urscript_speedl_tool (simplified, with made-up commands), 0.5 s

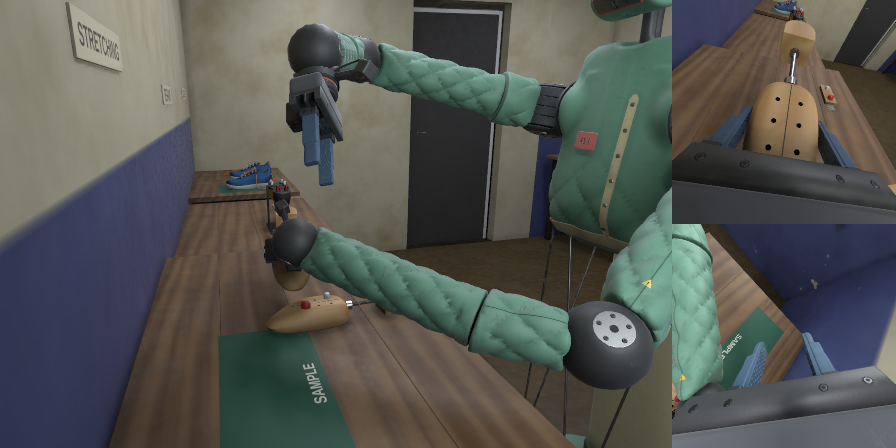R -24 91 644, 3 78 -63, -29 -59 -75, 50. L -106 336 983, -15 42 90, 99 1 16, 85. Base. Camera 460, 0 26 97, 100 1 0

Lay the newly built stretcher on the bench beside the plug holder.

right: speedl(in_tool([-0.001, -0.001, -0.002, 0.00, 0.00, 0.00]), a=5)
right: rq_move(139)
left: speedl(in_tool([0.025, 0.010, 0.240, 0.03, -0.32, -0.01]), a=5)
left: rq_move(81)
set_base([0.000, 0.000, 0.000])
